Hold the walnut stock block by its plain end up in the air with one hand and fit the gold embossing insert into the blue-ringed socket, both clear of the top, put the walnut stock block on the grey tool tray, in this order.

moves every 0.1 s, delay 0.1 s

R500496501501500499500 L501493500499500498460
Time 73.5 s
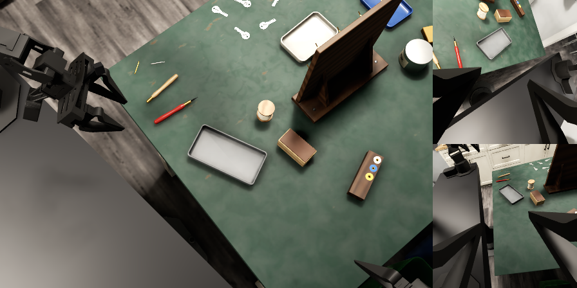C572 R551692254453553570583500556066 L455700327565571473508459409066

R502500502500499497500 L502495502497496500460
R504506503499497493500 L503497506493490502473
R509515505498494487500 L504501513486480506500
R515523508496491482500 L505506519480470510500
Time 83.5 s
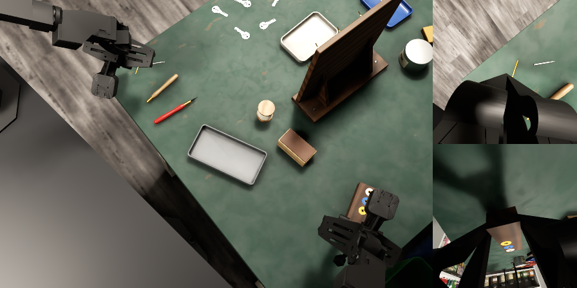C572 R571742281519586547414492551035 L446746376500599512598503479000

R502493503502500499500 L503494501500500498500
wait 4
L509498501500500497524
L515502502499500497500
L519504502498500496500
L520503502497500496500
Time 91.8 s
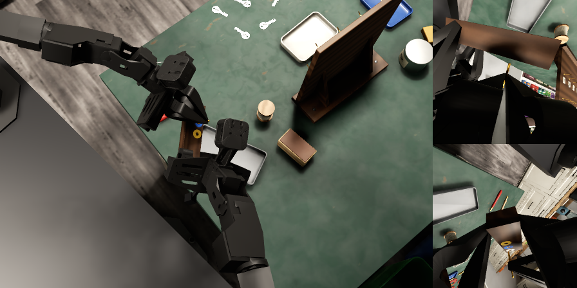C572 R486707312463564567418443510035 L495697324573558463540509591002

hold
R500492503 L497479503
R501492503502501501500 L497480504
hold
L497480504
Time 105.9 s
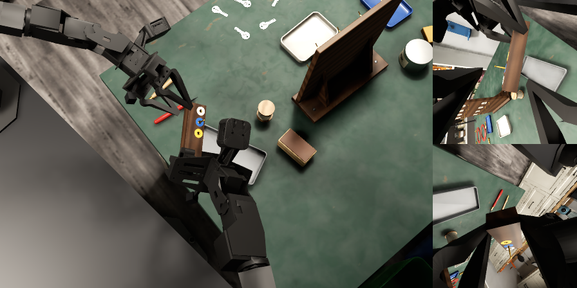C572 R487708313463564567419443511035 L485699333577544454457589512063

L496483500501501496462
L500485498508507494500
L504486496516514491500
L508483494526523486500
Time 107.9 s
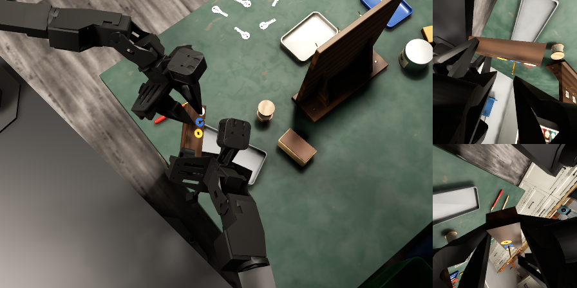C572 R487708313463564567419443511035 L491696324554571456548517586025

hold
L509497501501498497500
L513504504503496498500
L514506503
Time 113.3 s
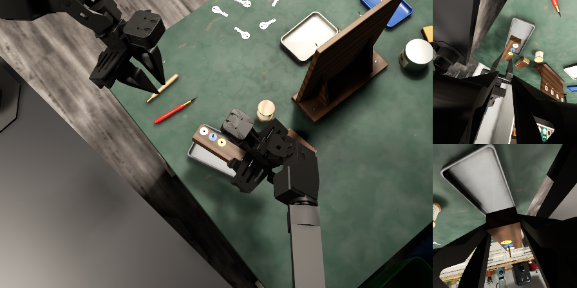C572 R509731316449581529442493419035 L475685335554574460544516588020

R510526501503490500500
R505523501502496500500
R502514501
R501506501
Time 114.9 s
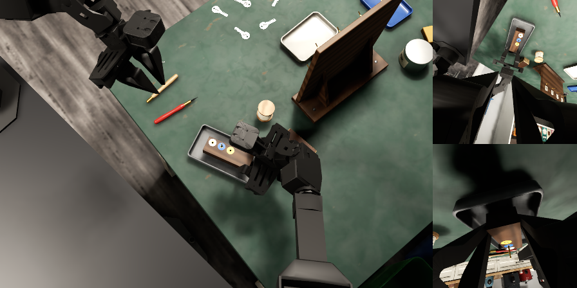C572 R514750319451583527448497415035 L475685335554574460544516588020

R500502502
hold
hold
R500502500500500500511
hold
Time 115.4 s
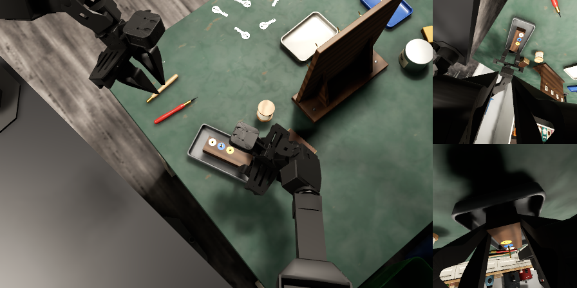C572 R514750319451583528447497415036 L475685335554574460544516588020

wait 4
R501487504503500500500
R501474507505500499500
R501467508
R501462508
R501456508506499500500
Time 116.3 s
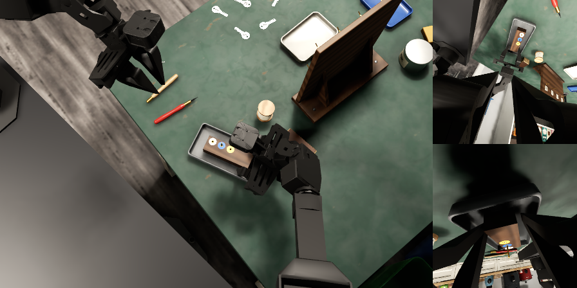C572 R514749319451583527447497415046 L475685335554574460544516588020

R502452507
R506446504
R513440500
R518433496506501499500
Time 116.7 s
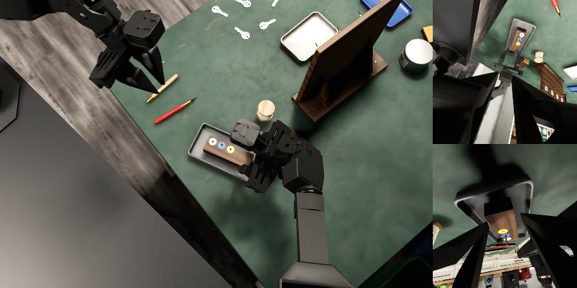C572 R514744319451583527448497414046 L475685335554574460544516588020

R522429493
R522428492
R522430493
R518437494
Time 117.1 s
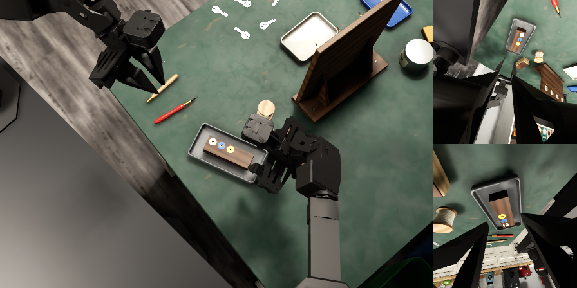C572 R520729316451583527448497415046 L475685335554574460544516588020

R515446496
R510457498
hold
R503472501
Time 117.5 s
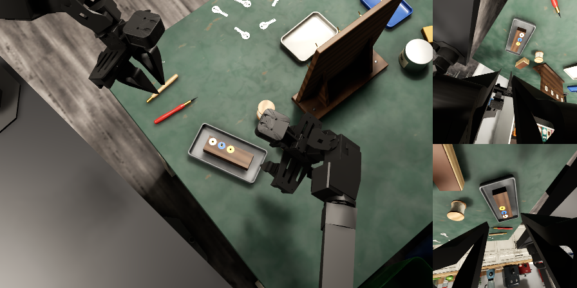C572 R524720314451583527448497415046 L475685335554574460544516588020

hold
hold
hold
hold
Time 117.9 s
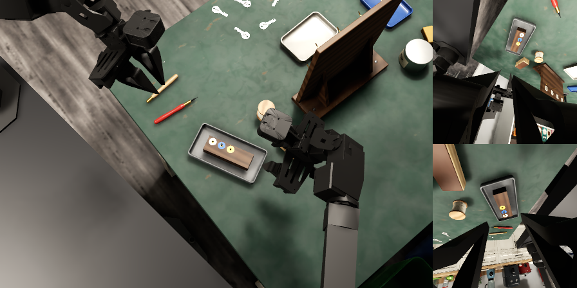C572 R524719314451583527448497415046 L475685335554574459544516588020

hold
hold
hold
hold
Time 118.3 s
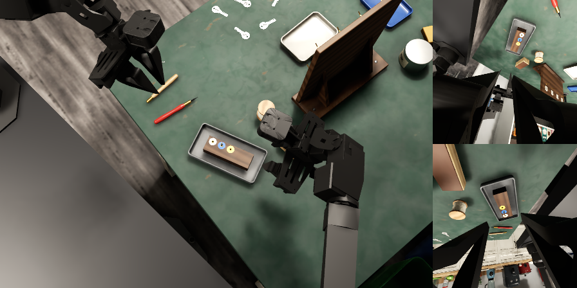C572 R524719314451583527448497415046 L474685335554574459544516588020

done
